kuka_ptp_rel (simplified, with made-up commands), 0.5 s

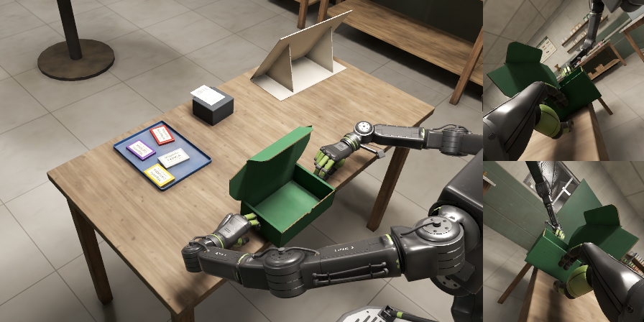R joints 42 35 -56 77 131 -53 -88, 487 -39 840, 5 64 -76, 6 76 64, 30, tips 15 25 125, 24 69 125, 6 69 126, -10 40 67, -21 39 60. L joints 67 49 -104 44 1 86 57, 490 293 832, 5 -65 -76, -5 76 -65, 31, tips 15 -24 124, 23 -69 125, 6 -70 125, -10 -40 66, -21 -39 59. Torso joints 401. Base. Camera -57 936 1921, 50 -53 -69, -70 -71 5

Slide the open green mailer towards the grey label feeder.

R: PTP_REL {A1 0.08, A2 -0.87, A3 -0.32, A4 0.28, A5 -0.77, A6 0.96, A7 0.68}
R: GRIP(29.8)
L: PTP_REL {A1 0.29, A2 0.76, A3 0.11, A4 3.37, A5 -0.26, A6 -2.59, A7 0.21}
L: GRIP(30.6)
